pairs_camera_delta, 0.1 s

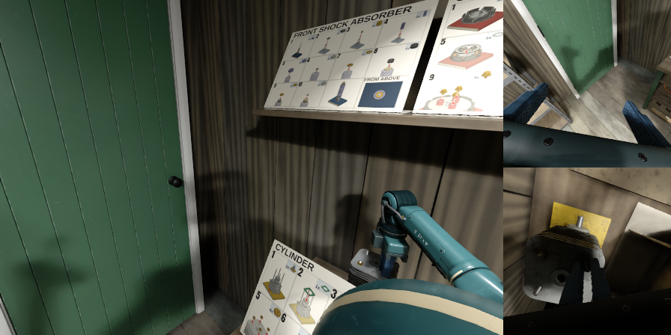R 375 288 631, 1 96 29, -26 29 -92, 12. L -468 200 13, -20 26 94, 91 41 7, 110. Base. Head -50 17. Camera 694, 0 -96 -29

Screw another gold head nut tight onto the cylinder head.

R: position x=+0 y=+1 z=-1 rotation rx=+0.0 ry=+24.9 rz=+7.9 grip=-12 | L: position x=+0 y=+0 z=+0 | base forward=+0 left=+0 turn_left=+0.0
